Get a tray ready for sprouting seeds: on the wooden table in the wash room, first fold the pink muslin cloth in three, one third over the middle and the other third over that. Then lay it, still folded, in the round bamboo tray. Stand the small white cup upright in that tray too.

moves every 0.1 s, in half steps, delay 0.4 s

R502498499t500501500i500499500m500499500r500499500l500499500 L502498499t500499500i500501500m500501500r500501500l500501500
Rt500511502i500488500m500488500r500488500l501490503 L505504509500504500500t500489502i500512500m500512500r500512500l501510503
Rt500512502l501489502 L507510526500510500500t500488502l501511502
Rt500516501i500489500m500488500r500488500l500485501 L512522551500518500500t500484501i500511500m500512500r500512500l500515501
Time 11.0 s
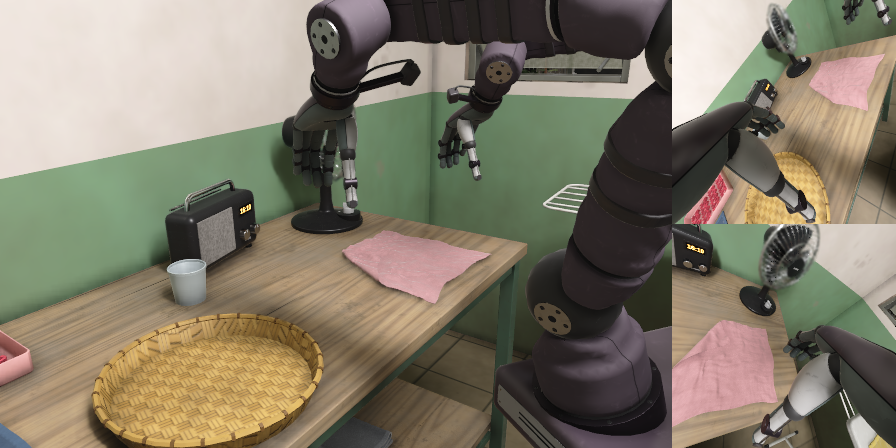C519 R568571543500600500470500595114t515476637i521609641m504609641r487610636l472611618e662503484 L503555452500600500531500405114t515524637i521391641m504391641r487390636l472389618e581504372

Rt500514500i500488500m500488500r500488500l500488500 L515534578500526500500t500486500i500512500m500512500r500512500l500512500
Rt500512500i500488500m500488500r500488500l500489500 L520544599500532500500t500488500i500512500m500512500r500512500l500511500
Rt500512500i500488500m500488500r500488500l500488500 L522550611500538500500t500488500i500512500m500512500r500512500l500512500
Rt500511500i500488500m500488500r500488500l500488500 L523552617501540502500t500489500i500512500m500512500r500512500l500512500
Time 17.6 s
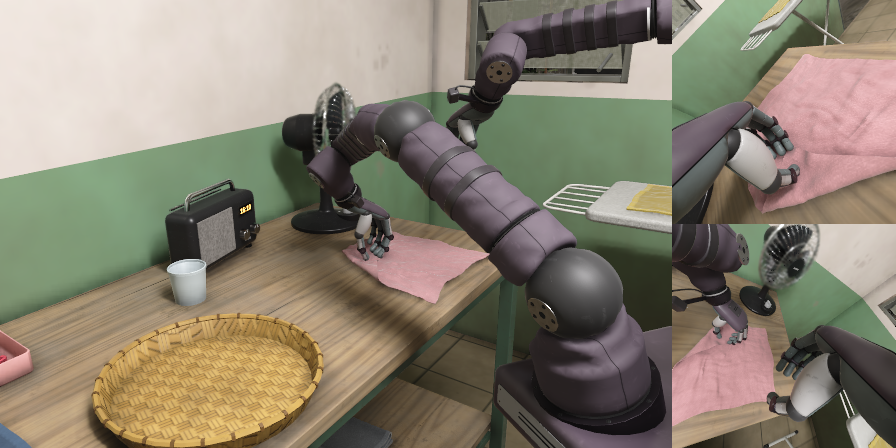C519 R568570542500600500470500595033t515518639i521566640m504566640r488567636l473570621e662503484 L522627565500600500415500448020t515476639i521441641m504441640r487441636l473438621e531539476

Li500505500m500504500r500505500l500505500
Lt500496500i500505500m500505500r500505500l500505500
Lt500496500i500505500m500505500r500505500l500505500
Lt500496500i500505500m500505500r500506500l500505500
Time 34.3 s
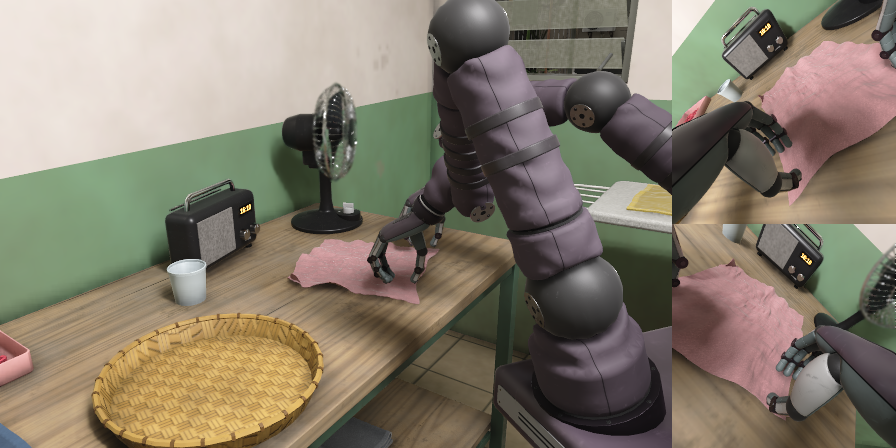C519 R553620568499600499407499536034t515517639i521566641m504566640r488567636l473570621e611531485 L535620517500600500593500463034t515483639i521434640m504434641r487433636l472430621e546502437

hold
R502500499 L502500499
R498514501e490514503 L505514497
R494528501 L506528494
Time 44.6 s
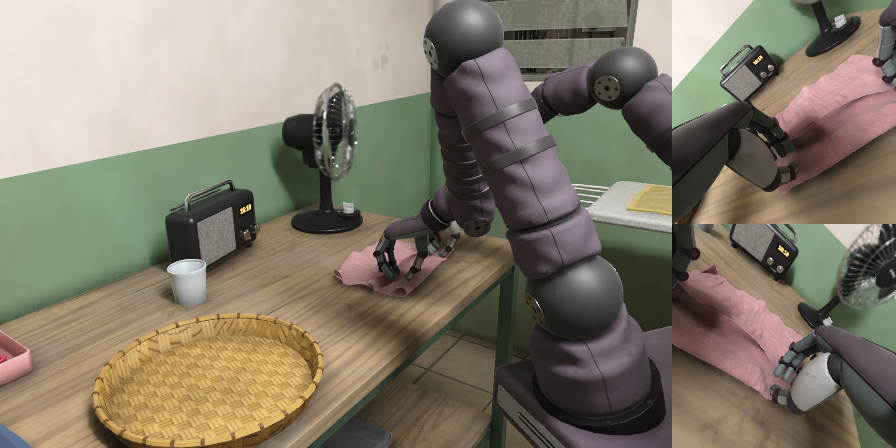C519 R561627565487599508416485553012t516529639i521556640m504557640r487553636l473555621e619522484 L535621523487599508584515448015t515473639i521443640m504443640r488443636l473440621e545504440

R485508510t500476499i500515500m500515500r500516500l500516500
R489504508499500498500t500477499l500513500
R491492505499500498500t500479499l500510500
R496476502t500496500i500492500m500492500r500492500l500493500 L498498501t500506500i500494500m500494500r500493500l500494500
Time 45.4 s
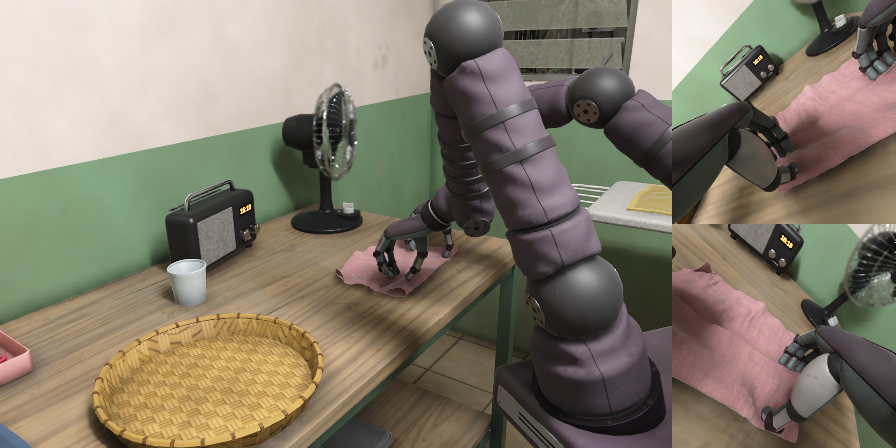C519 R556626568494600504416493553070t515496638i521581640m504581640r488582636l473584621e611529482 L535621523487599508584515448015t515473639i521443640m504443640r488443636l473440621e545504440

R469496522499500498500t500511500 L454498525497500495500l500499500
R470496521499500498500t500501500i500498500 L454496525497500495500
R468496520498500496500t500503500i500496500m500498500 L453496523497500495500
R469496522t500501500i500499500m500499500 L453496523497500495500
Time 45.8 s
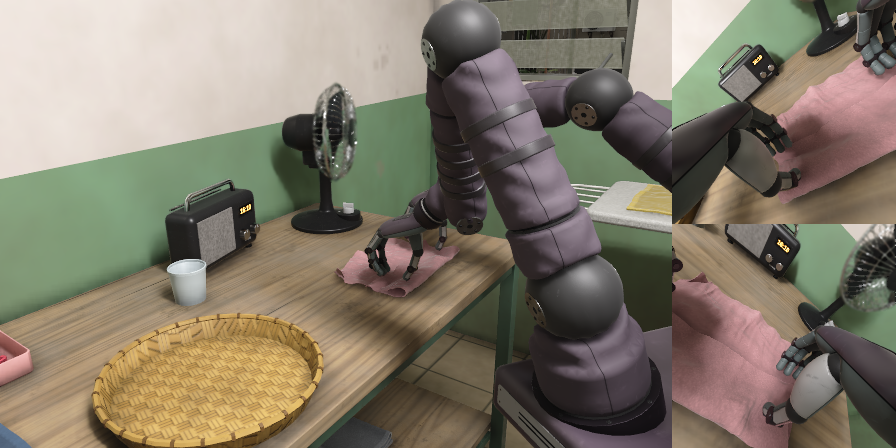C519 R553621570494600504415493553048t515505640i521568640m504568640r488568636l473572621e609530482 L531621525488599507584514448033t515482639i521434640m504434640r488433636l473431621e544504440

R469496522499500498500t500507500i500499500 L456498524497500495500
R468498520499500498500t500504500i500502500m500501500 L454498525497502495500
R468498520499500498500t500502500 L454496525497500495500
R468498520499500498500 L454496525497500495500
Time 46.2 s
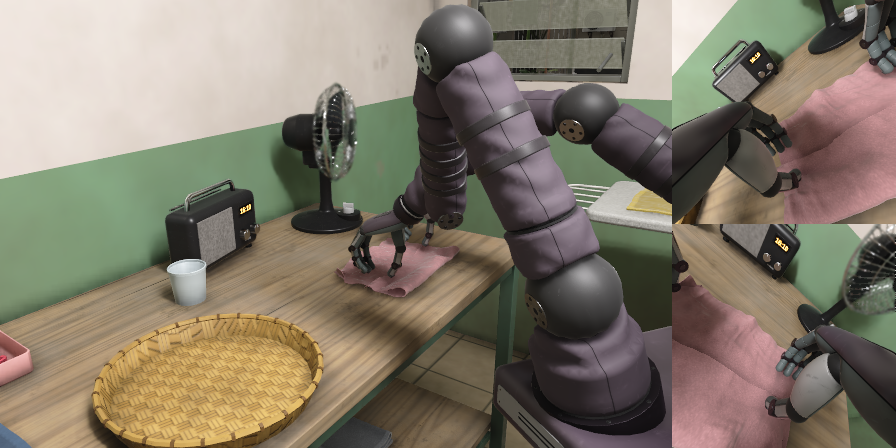C519 R547621574496600502415495553039t515512640i521565640m504566640r488567636l473570621e606536484 L523621529492600505584510447034t515483639i521434640m504434640r488433636l473430621e542505442

R469496522499500498500 L454496525497500495500
R470496521499500498500 L456496524497500495500
R470496521499500498500 L458496523497500495500
R476496518499500498500 L462496518
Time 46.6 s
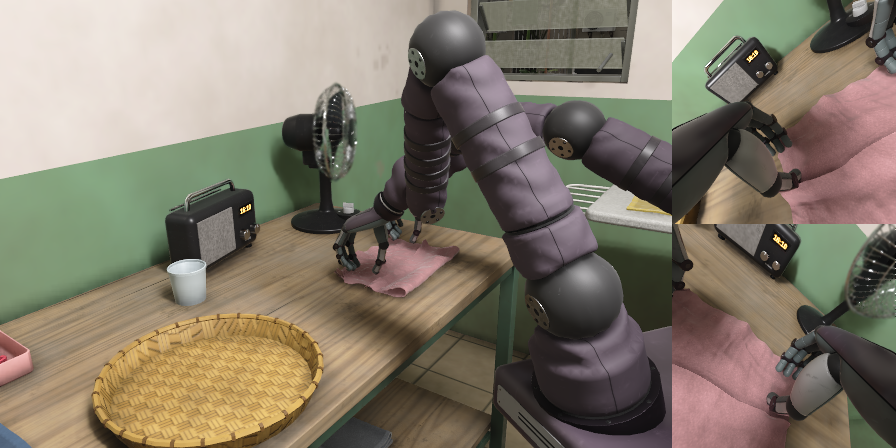C519 R541621578498600501415497553033t515518640i521566640m504566640r488567636l473570621e603543487 L515621534495600503585505447034t515483639i521434640m504434640r488433636l473430621e541507444

R483498511 L475498513499500498500
L489498506
hold
hold
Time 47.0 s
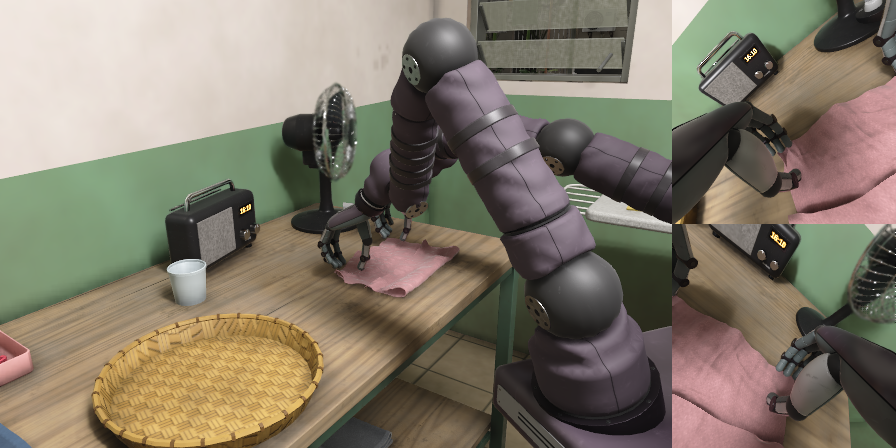C519 R535621582499600501415499553034t515517640i521566641m504566640r488567636l473570621e602551492 L507621538499600501585501447034t515483639i521434640m504434640r488433636l473430621e539509447

hold
hold
R504506498 L508506502
R505514497 L513516507
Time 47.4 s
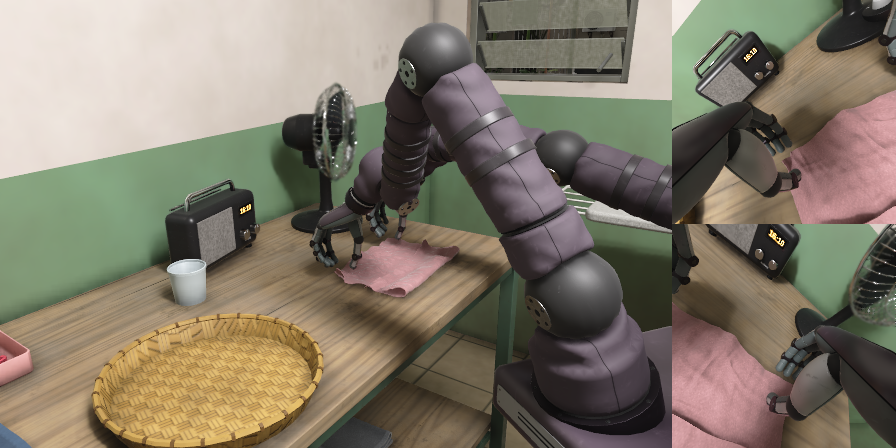C519 R533621583500600500415500553034t515517640i521566641m504566640r488567636l473570621e602556495 L504621540500600500585500447034t515483639i521434640m504434640r488433636l473430621e538510448

R506524494 L516524509
R506528494 L516528509
R505528497 L513528507
R504524498 L508524502
R504516498 L504516500
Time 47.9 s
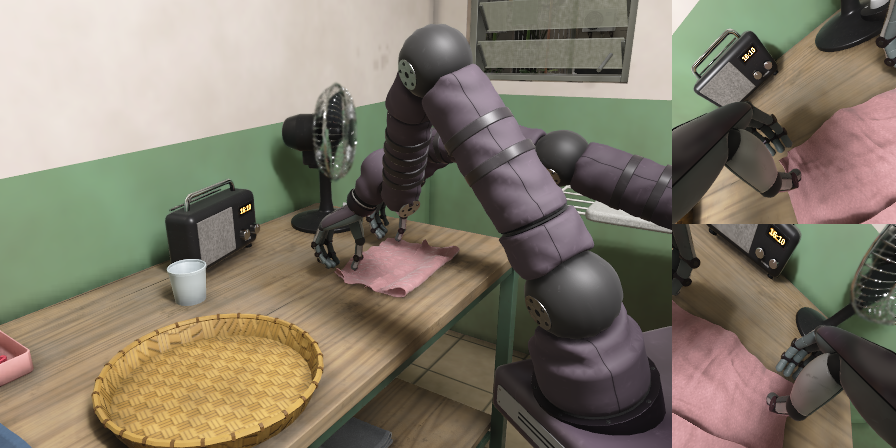C519 R533622583500600500415500553034t515517640i521566641m504566640r488567636l473570621e602556494 L505622540500600500585500447034t515483639i521434640m504434640r488433636l473430621e538511449

hold
R504504498
hold
Ri500501500
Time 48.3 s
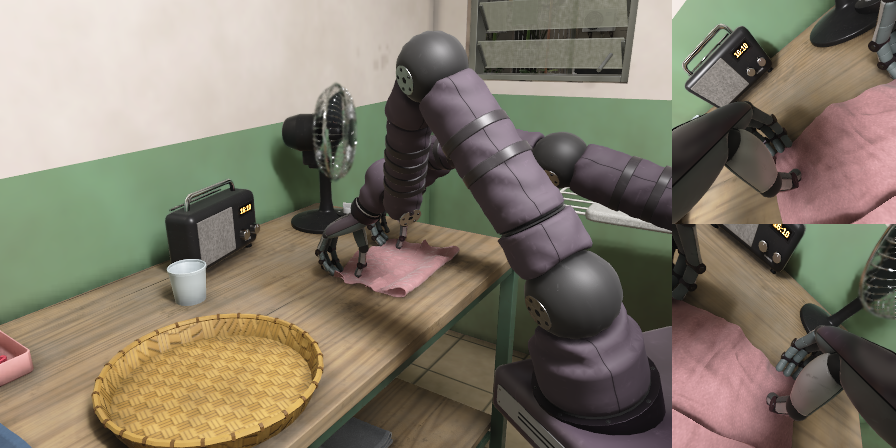C519 R534627583500600500415500553034t515517640i521566640m504566640r488567636l473570621e602557494 L506627542500600500585500447034t515483639i521434640m504434640r488433636l473430621e538513453

hold
R504504498t500505500i500496500m500495500r500495500l500495500 L504502498t500495500i500504500m500504500r500505500l500505500
R505504497 L505502497
R507504496i500496500m500495500r500495500l500494500 L507502496i500504500m500505500r500505500l500505500
R507504496t500504500i500496500m500495500r500495500l500494500 L506502494t500496500i500504500m500504500r500505500l500505500
R509504495t500504500i500496500m500495500r500495500l500494500 L508502493t500496500i500504500m500504500r500505500l500505500
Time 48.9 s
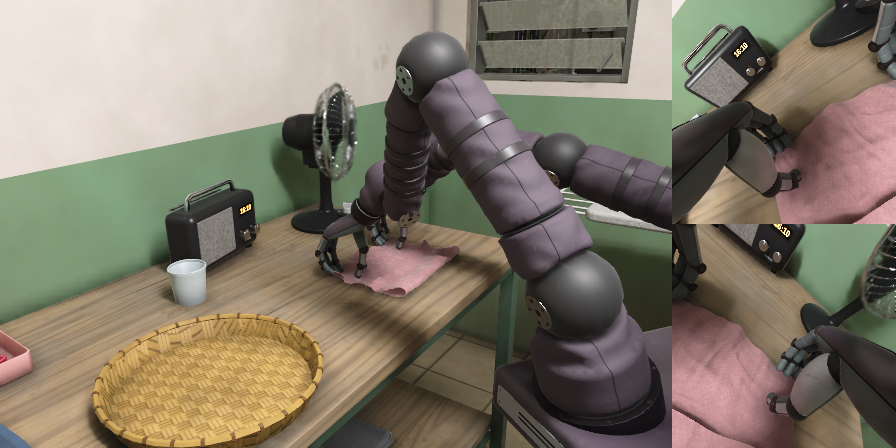C519 R534627583500600500415500553034t515517640i521566640m504566640r488567636l473570621e602557494 L506627542500600500585500447034t515483639i521434640m504434640r488433636l473430621e537513453

R509504495t500504500i500496500m500495500r500495500l500494500 L508502493i500504500m500504500r500505500l500505500
R508504493t500504500i500496500m500495500r500495500l500494500e494502494 L509502495t500496500i500504500m500504500r500505500l500505500
R506504494t500504500i500496500m500495500r500495500l500494500 L507502496t500496500i500504500m500504500r500505500l500505500
R508504493t500504500i500496500m500495500r500495500l500494500 L509502495t500496500i500504500m500504500r500505500l500505500
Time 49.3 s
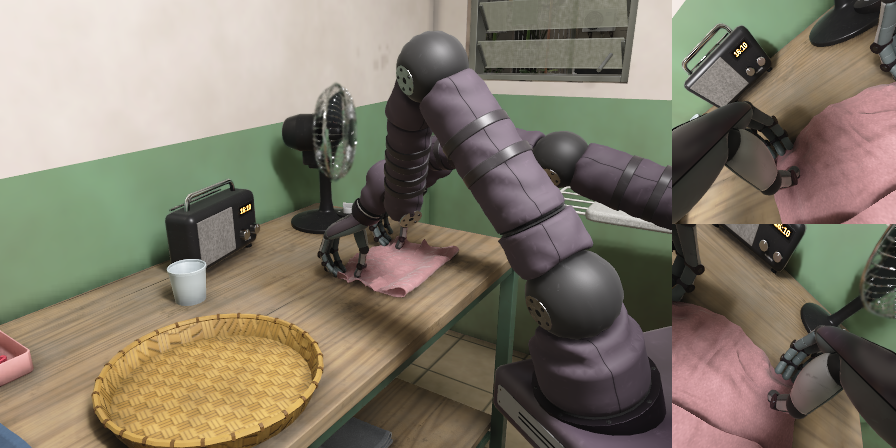C519 R534627583500600500415500553023t515522640i521560640m504559640r488560636l473562621e602556494 L507627541500600500585500447023t515478639i521440640m504440640r488441636l472438621e538513453

Rt500504500i500496500m500495500r500495500l500494500 Lt500496500i500504500m500504500r500505500l500506500
R509504495t500504500i500496500m500495500r500495500l500494500 L508502493t500496500i500504500m500504500r500505500l500506500
R509504495t500504500i500496500m500495500r500495500l500494500 Lt500496500i500504500m500504500r500505500l500506500
R509504495t500505500i500496500m500495500r500495500 L508502493t500496500i500504500m500504500r500505500l500506500
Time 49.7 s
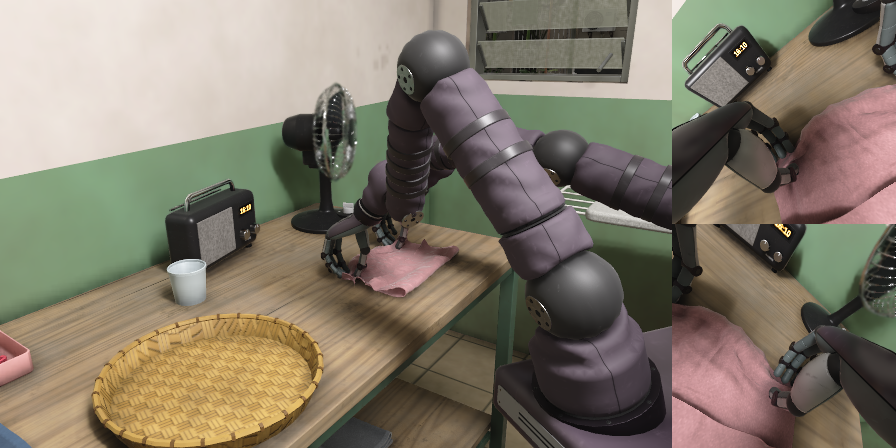C519 R535627582500600500415500553013t515526639i521555640m504553640r488553636l473554621e601555493 L508627541500600500585500447014t515474639i521445640m504445640r488447636l472444621e538513452

R509504495t500505500i500496500m500495500r500495500 Lt500496500i500504500m500504500r500505500
Rt500505500i500496500m500496500 L509502495t500495500i500505500m500505500
R509504495t500505500i500496500 L509504495t500494500i500501500m500505500
Rt500501500i500495500m500499499 L511504494t500498500m500505500
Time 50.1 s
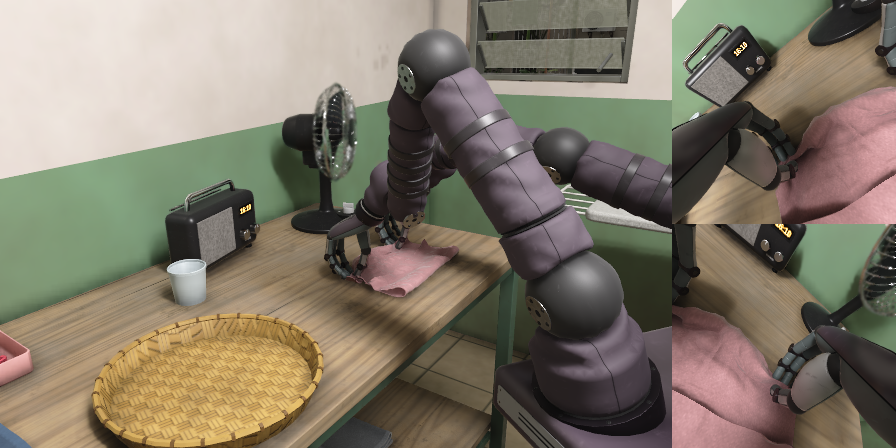C519 R536627581500600500415500553003t515530639i521550640m504546641r487547636l473546621e601554492 L509627540500600501585500447005t515470639i521449640m504450640r488453636l472452621e538512452

Ri500494499 Lt500494498i499505498m500501499
R504506495t500507498i499497498m500497498 Lt501491497i499507498m500502498
Rt501512497i499497497m500496498 Lt501488496i499508497
Rt501515496i499495497m500495498 Lt501488497
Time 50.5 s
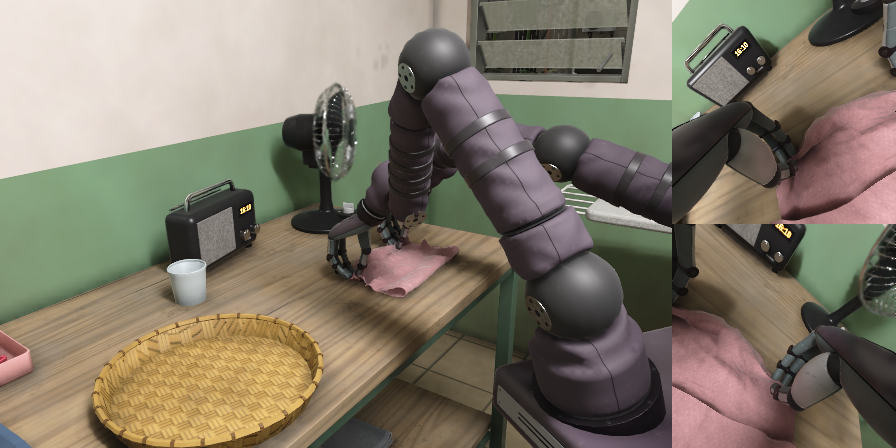C519 R537627581500600501415499553000t515532640i521547641m504545642r487543636l473545621e601553491 L510627540500600501585501447001t515468640i521450641m504455641r488457636l472455621e538512452

hold
Rm501495498
hold
R504502498 L504500498
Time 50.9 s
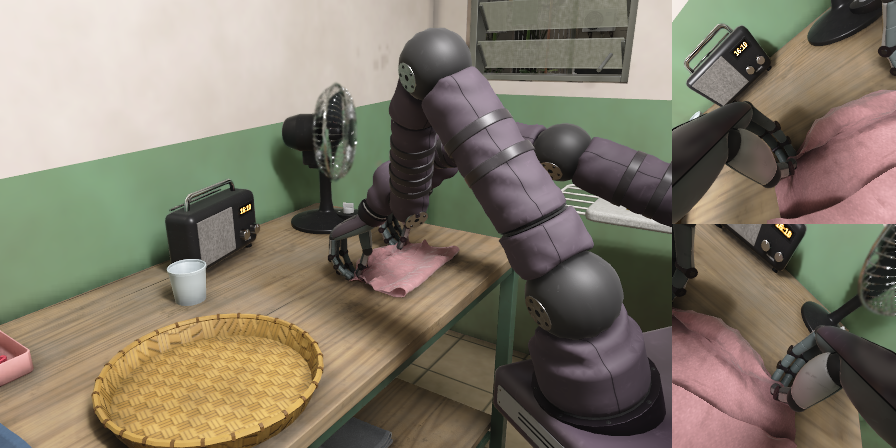C519 R537627581500600501415500553000t515532640i521547641m503545641r487543636l473545621e601552491 L510627540500600501585501447000t515467639i521453641m504455640r488457636l472455621e538512452

R504490495 L505488497
R508470493 L508468493
R517442489 L517442489
R527422483 L529422482
R544432472 L549432469
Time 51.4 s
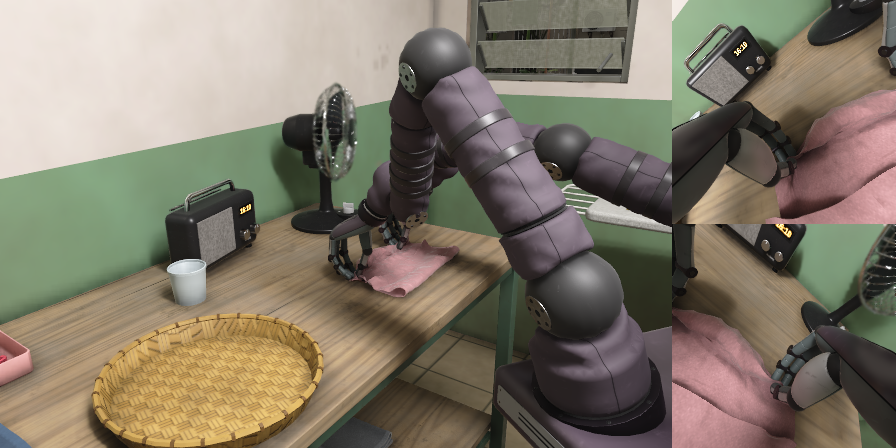C519 R537627581500600501415500553000t515533640i522547641m504544641r487543636l473545621e601552491 L510627540500600500585500447000t515466640i521452641m504455641r488457636l472455621e538512451

R560454463499500498500 L567456459497500499500
R570488457 L574488453
R570512457498500496500e513448466 L575514454496500497500
R566532457495500496500e510464472 L568532458497500495500
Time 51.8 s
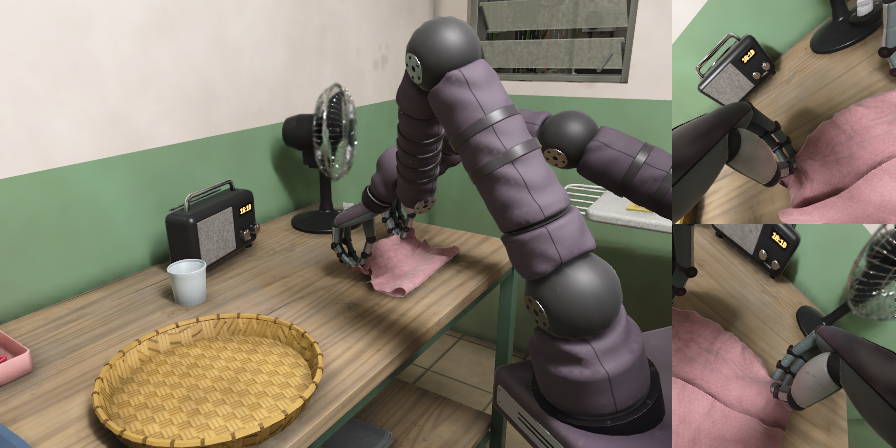C519 R540618579500600500415500553000t516533640i522547641m504544641r487543636l473545621e602546489 L513618538500600501585500447000t515466640i521452641m504455641r488457636l472455621e540508446

R559540461494500494500 L561542462497500495500
R551542468 L551542468497500495500
R539534476497500495500 L541534475497500495500
R525520484 L525520484
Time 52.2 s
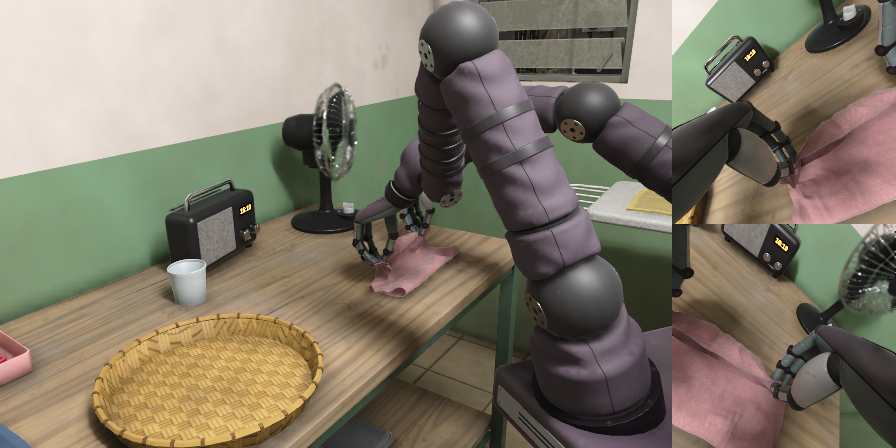C519 R551616572501600500415501553000t516533640i522547641m504544641r487543636l473545621e606534482 L525616530501600499585499447000t515466640i521452641m504455641r488457636l472455621e544504440

R514510492
hold
R504500498
hold
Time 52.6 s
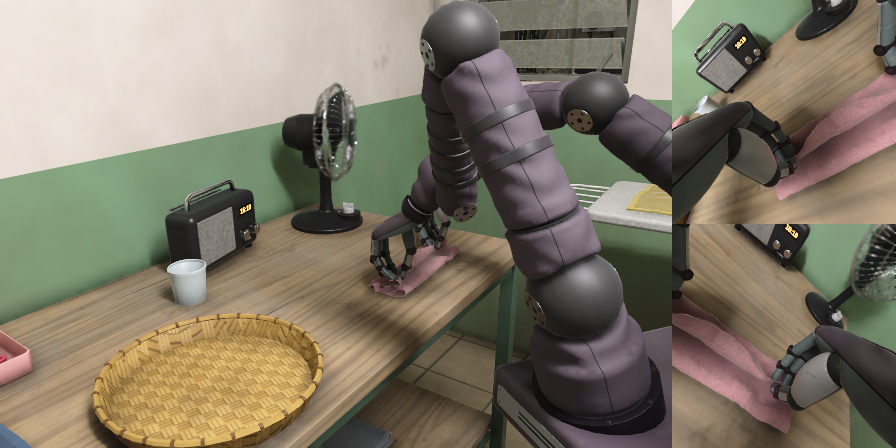C519 R559623567504600497415504553000t516533640i522547641m504544641r487543636l473545621e607530479 L533623525504600498585496447000t515466640i521452641m504455641r488457636l472455621e544504440

hold
R502492499t500511496i499495497m500497498r500501500l500501500 L502494499t501491497i499506498m501502499r500499500l500499500
R499488498t500504498i499500499m500503499r500506500l500506500 L501488502t501497499i500500499m500497500r499494500l500494500
R490484499501500502500t499497499i499507499m500510499r500509499l500509500 L499486510501500502500t500504500i500494500m500491500r500491499l500491500
R481486499t499494500i500508500m500512500r501509499l500512500 L494486519t500506500i500492500m500490500r501491499l500488500
R474488498502500504500t500493500i500508500m500510500r500509500l500509500 L490490524502500504500t500507500i500492500m500492500r500491500l500491500
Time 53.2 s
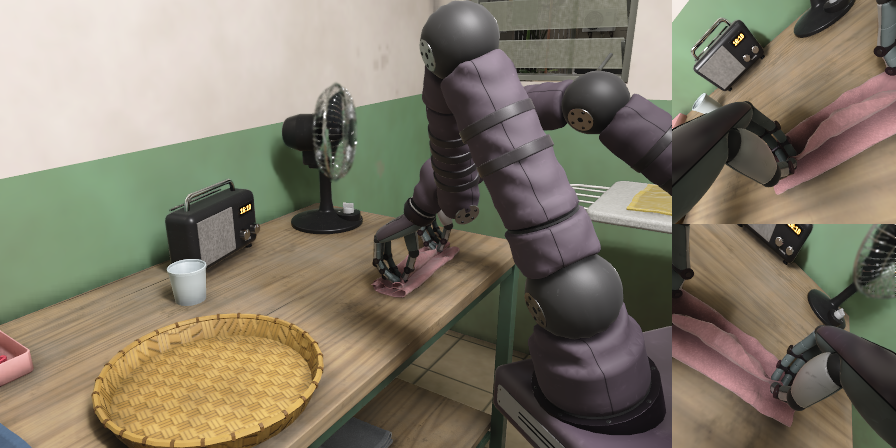C519 R560624566504600497415505553000t516533640i522547641m504544641r487543636l473545621e607530479 L534624524505600497585495447000t515466640i521452641m504455641r488457636l472455621e544504441

R474492498i500504500m500504500 L490490524t500504500i500496500m500497500
R483494498t500499500i500501500m500501500 L495494516i500499500
L498494508501500502500
hold
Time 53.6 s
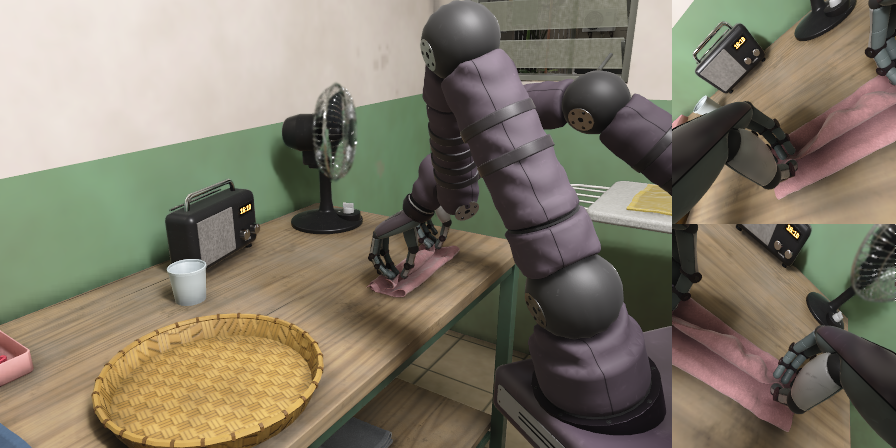C519 R558622566504600497415504553010t515530639i521554640m504554640r488552635l473556621e607530478 L533622526504600498585495447010t515470640i521446641m504445641r488448635l472444621e544504441

hold
hold
R496504502r500498500l500498500 L495504503t500499500r500503500l500503500
R491510505t500504500i500498500m500499500 L489512506t501495499i500502499m500501499r500506500l500506500
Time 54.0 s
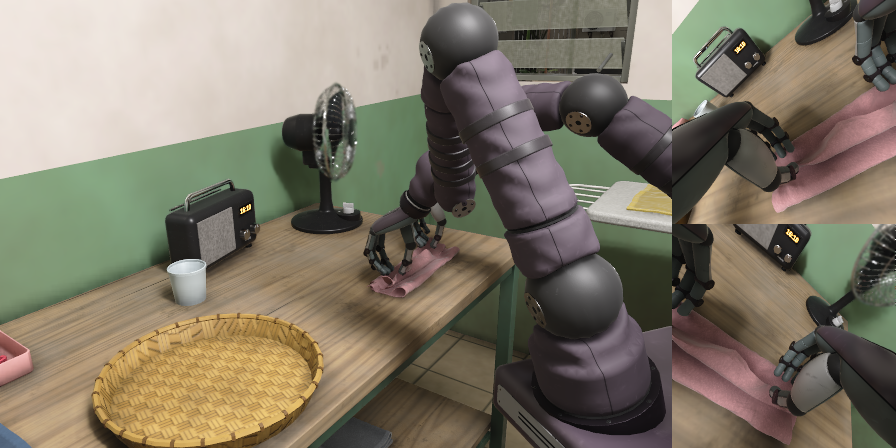C519 R555621566503600498415503553014t515527639i521557640m504557640r488557636l473560621e606531478 L532621529503600498585497447014t515473639i521443641m504443641r487443636l472440621e544505442

R491520505t500502500i500497500m500497500 L488520507t500497500i500503500m500502500r500502500l500502500
R495526503t500503500i500499500m500499500 L492526507t500497500i500502500m500501500r500503500l500503500
R500528500t500499500 L497526504t500495499i500503499m500502500
R502526499t500501500i500499500r500495500l500495500 L502526499t500502500i500499500m500499500r500499500l500499500
R509516495501500502500t500499500i500501500m500501500r500498500l500498500 L509518495501500502500t500504500i500497500m500498500r500497500l500496500
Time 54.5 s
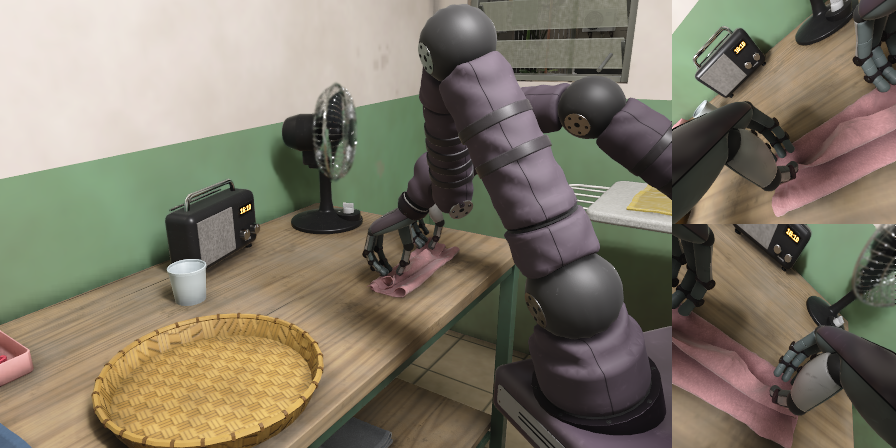C519 R554622567503600498415503553012t515529639i521556640m504556640r488555636l473558621e606532478 L531622530503600498585497447011t515470639i521445640m504444640r487447636l472445621e544505443

R514508492502500504500t500495500i500504500m500504500r500504500l500504500 L513508491502500504500t500508501i500494501m500496500r500493500l500493500
R518506490502500504500t500488500i500511500m500510500r500514500l500511500 L517506489t499514501i500489500m500490500r501489500l500492500
R518506488502500504500t500491501i500506501m500505501r500509500l500508500 L518506488t499511502i500493501m500494501r500492500l500493500
R518506488t500481501i500516501m500515501r500514500l500510500e505490493 L518504488501500502500t500520501i500484501m500485501r500489500l500487500
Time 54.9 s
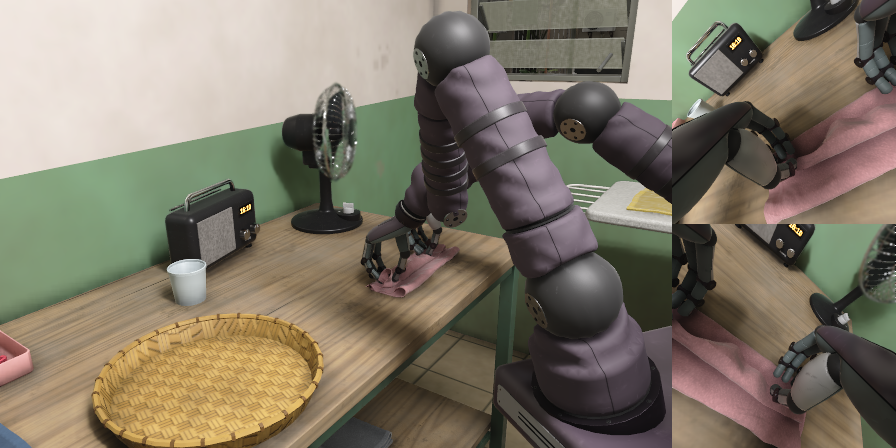C519 R553627567503600498415503553010t515530639i521554640m504555640r487553636l473555621e605534480 L530627531502600498585497447007t516468639i521446640m504445640r487447636l472445621e543507447

R518506488t500486501i500510501m500509501r500505500 L518504488501500502500t500514501i500490501m500491501r500495500l500493500
R518506488500500500500t500476500i500521500m500519500r500512500l500511500 L518504488t500519499i500480500m501482500r500488500l500486500
R519506489t500483500i500513500m500511500r500504500 L517504489t500512499i500485500m501487500r500492500l500493500
R519506489500500500500t500472498i500522499m501520499r500513500l500513500 L518504488t500519498i499477499m501479499r500487500l500487499
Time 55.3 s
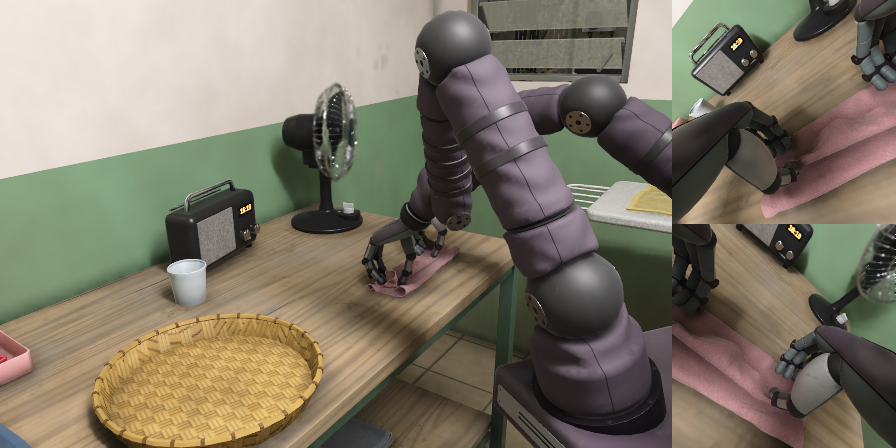C519 R555627566500600500415500553023t515525639i521562640m504562640r488563636l473564621e607532480 L532627530501600500585499447025t515478640i521438640m504437640r487437636l472435621e543507447

R518502490t500480498i500518499m501517499r500510500l500511499 L517502489500500500500t500517498i499482499m500484499r500490500
R514488492t500486498i500514499 L513486491t500515499m499487500r500493500
R509470495t500504501i500497501m500499501r500497500l500498500 L508466493t500499501i501503501m499501501r500501500l500502500
R505452497500500500500t500515502i500488501m499491501l500496500 L505450497t500487502i501511501m500509501
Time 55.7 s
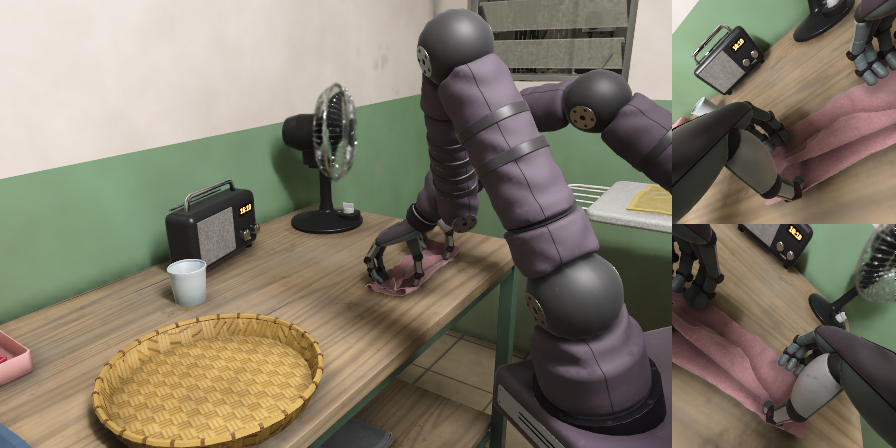C519 R558627564500600500415500553060t515504639i521579640m504579640r487575636l473576621e608530479 L534627528500600500585500447058t515494639i521420640m505421639r487424636l472421621e544506446

R503448496t500510502i500493501m499495501r500501500l500502500 L504448498t500483502i500514501m500511501
R503462496t500505501i500496501m500496501 L502462499t500496501i500505501m500505501r500497500l500497500
R502480499t500501500m500499500r500499500l500499500 Lt500501500m500500501r500501500l500501500
Rt500505500i500496500m500498500r500497500 Lt500504499m500499500r500497500l500497500
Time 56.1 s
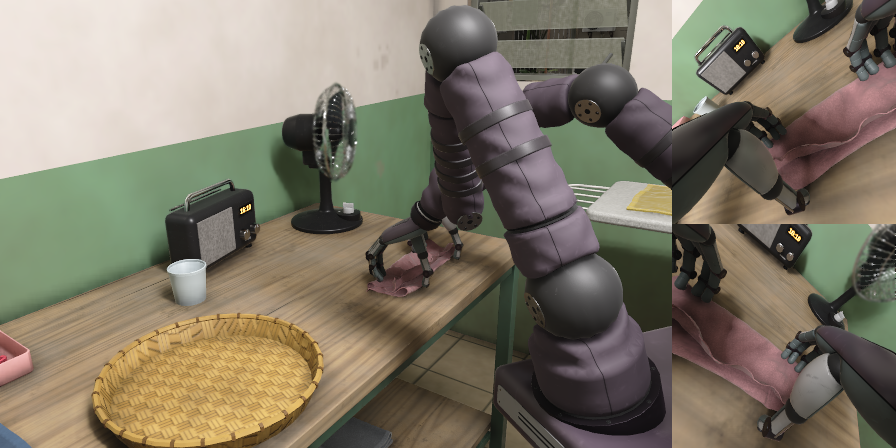C519 R559625563500600500415500553084t515492638i521590640m505590640r487581636l473584621e609527478 L536624527500600500585500447083t515506639i521409640m504409640r487418636l472416620e545505444

Rt500501500i500499500r500502500l500501500
Ri500501500m500499500r500504500 Lt500501500m500501500
hold
R502498499500496500500t500511500i500488500m500489500r500488500l500488500 Lt500490500i500512500m500512500r500512500l500512500
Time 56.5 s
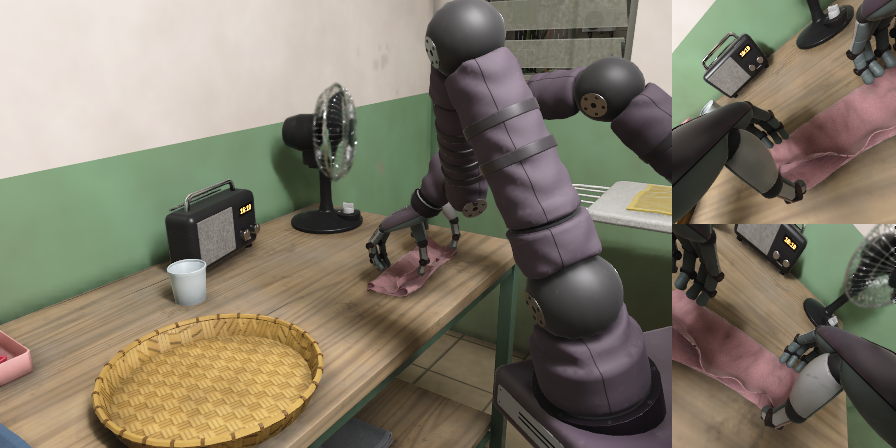C519 R559619563500600500415500553069t515500640i521583641m504585640r487581636l473584621e610525476 L536619527500600500585500447067t515498640i521417641m504416641r487418636l472416620e546503440

R503496501500492500500t500512500i500488500m500488500r500488500l500488500 L497500499t500488500m500512500
R504494503500484500500t500508500i500494500m500493500r500494500l500495500 L494500501t500489500i500512500m500512500r500512500l500512500
R504494503500474500500t500501500i500501499m500502500r500498500l500498500 L492500502t500494500i500513500m500512500r500512500l500512500
R505494504500468500500t500496500i500498500m500497501r500498500l500498500e517504536 L492500502i500513500m500512500r500512500l500512500
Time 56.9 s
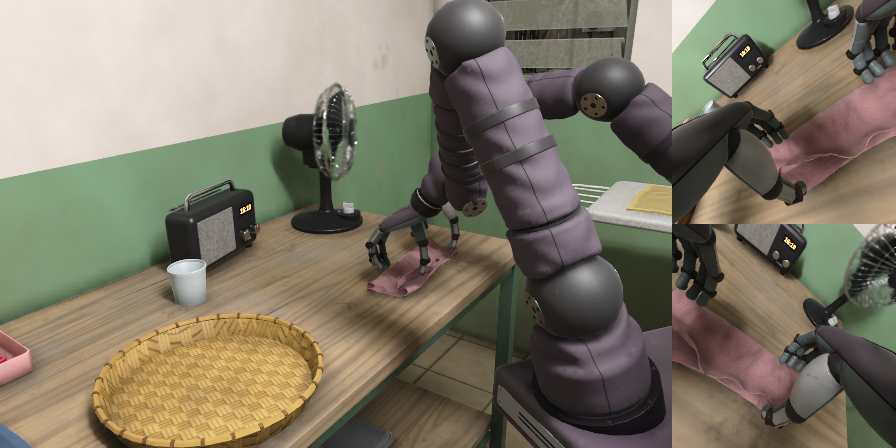C519 R559619563500600500415500553067t515501640i521583641m504583640r487584636l472586621e610525475 L536619527500600500585500447067t515499640i521417641m504417641r487416636l472414621e546503440

R502494504501464502500t500499500m500496500 L492500502t500496500i500506500m500507500r500507500l500505500
R503492505501464502500t500503500 L491500500t500494500i500505500m500505500r500505500l500505500
R503492505498464501500i500498499m500499499 L491500500t500489500l500503500
R506492506498464501500t500507499i500497499m500499499 L491500500t500498499i500504499m500502499
